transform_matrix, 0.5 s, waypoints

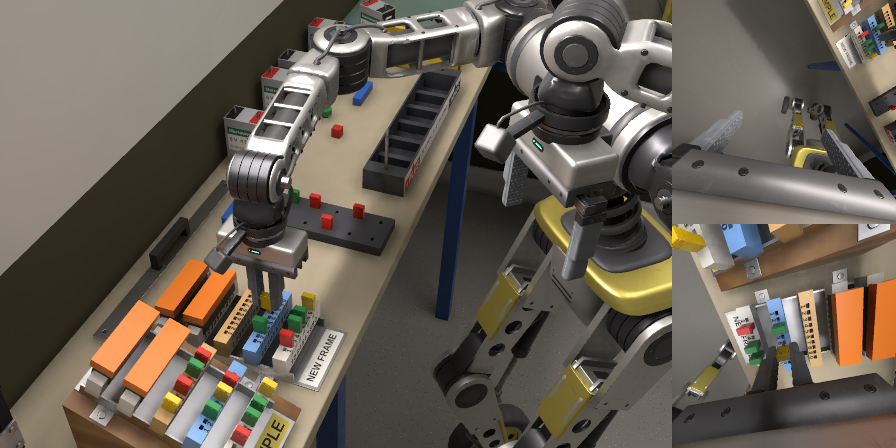R 531 10 950, 0 0 -100, 77 -64 0, 17. L 298 272 1221, 0 0 -100, 0 -100 0, 110. Base. Camera 688 782 1735, -24 -73 -64, -95 32 0
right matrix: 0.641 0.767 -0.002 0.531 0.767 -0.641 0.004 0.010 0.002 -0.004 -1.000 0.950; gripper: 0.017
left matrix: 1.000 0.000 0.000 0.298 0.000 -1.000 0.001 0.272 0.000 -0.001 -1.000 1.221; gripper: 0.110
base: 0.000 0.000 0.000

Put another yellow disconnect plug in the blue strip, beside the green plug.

right matrix: 0.641 0.768 -0.006 0.531 0.768 -0.641 -0.012 0.009 -0.013 0.003 -1.000 0.942; gripper: 0.000
left matrix: 1.000 0.000 0.000 0.298 0.000 -1.000 0.000 0.272 0.000 0.000 -1.000 1.221
